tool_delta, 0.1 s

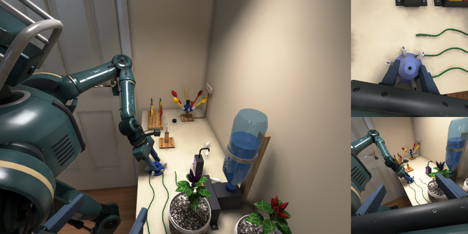R -104 301 179, 21 24 95, 98 -2 -21, 110. L -65 583 561, 49 87 -8, -16 0 -99, 42. Base. Camera 619, 2 52 85, 100 -4 0

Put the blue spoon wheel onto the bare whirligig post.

R500500500 L498500503 B500500500
